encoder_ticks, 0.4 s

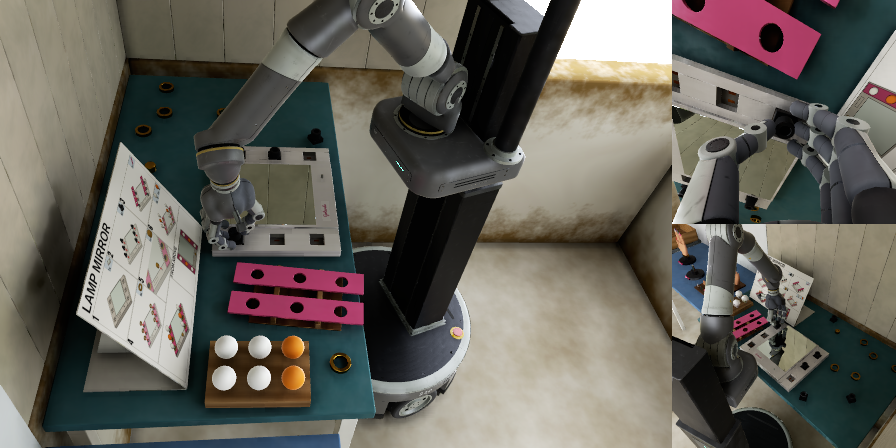R joints -20 38 -16 109 -5 49 -9, 540 36 906, -12 -11 -99, 99 -6 -12, 22, tips 0 -22 176, 30 16 177, 0 23 179, -30 16 177. Torso joints 812. Base. Camera 795 906 1923, -35 -59 -73, -91 41 11
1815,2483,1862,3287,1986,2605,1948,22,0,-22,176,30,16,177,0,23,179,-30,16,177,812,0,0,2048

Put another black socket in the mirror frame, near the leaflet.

1854,2432,1892,3386,2068,2431,1951,7,0,-22,176,30,18,178,0,21,178,-30,18,178,812,0,0,2048
